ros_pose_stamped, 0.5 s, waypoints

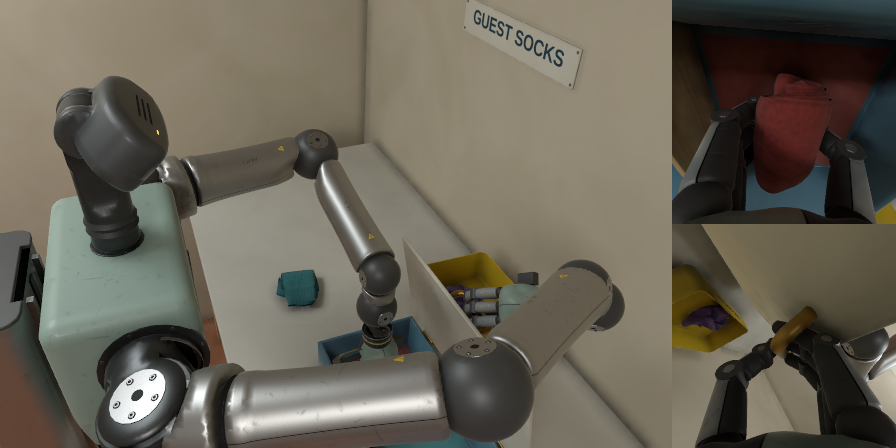R 608 -57 301, -33 72 -61, -88 0 47, 2, tips 0 -12 145, 23 -3 144, 0 7 146, -23 6 146. L 473 39 41, 6 0 -100, 0 100 0, 22, tips 0 26 145, 23 -14 147, 0 -14 147, -23 -13 147. Base. Camera 135 -660 1017, 27 77 -58, 94 -34 -1
right_pose: {position: {x: 0.6081, y: -0.0573, z: 0.3007}, orientation: {x: -0.567, y: 0.697, z: 0.426, w: 0.111}}
right_gripper: {position: 0.0016}
right_thumb: {thumb_x: 0.0000, thumb_y: -0.0118, thumb_z: 0.1449}
right_index: {index_x: 0.0230, index_y: -0.0034, index_z: 0.1441}
right_middle: {middle_x: 0.0000, middle_y: 0.0075, middle_z: 0.1458}
right_ring: {ring_x: -0.0230, ring_y: 0.0063, ring_z: 0.1460}
left_pose: {position: {x: 0.4726, y: 0.0386, z: 0.0405}, orientation: {x: 0.002, y: 1.000, z: -0.001, w: 0.028}}
left_gripper: {position: 0.0222}
left_thumb: {thumb_x: 0.0000, thumb_y: 0.0257, thumb_z: 0.1453}
left_index: {index_x: 0.0230, index_y: -0.0137, index_z: 0.1470}
left_middle: {middle_x: 0.0000, middle_y: -0.0142, middle_z: 0.1471}
left_ring: {ring_x: -0.0230, ring_y: -0.0132, ring_z: 0.1468}
base: {forward: 0.0000, left: 0.0000, turn_left: 0.000}

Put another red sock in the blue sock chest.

right_pose: {position: {x: 0.6082, y: -0.0584, z: 0.3039}, orientation: {x: -0.570, y: 0.697, z: 0.421, w: 0.116}}
right_gripper: {position: 0.0000}
right_thumb: {thumb_x: 0.0000, thumb_y: 0.0023, thumb_z: 0.1377}
right_index: {index_x: 0.0230, index_y: -0.0030, index_z: 0.1442}
right_middle: {middle_x: 0.0000, middle_y: 0.0038, middle_z: 0.1442}
right_ring: {ring_x: -0.0230, ring_y: 0.0051, ring_z: 0.1460}
left_pose: {position: {x: 0.4726, y: 0.0386, z: 0.0325}, orientation: {x: 0.002, y: 1.000, z: -0.002, w: 0.029}}
left_gripper: {position: 0.0199}
left_thumb: {thumb_x: 0.0000, thumb_y: 0.0240, thumb_z: 0.1450}
left_index: {index_x: 0.0230, index_y: -0.0142, index_z: 0.1468}
left_middle: {middle_x: 0.0000, middle_y: -0.0125, middle_z: 0.1466}
left_ring: {ring_x: -0.0230, ring_y: -0.0122, ring_z: 0.1459}
base: {forward: -0.0006, left: -0.0005, turn_left: 0.000}
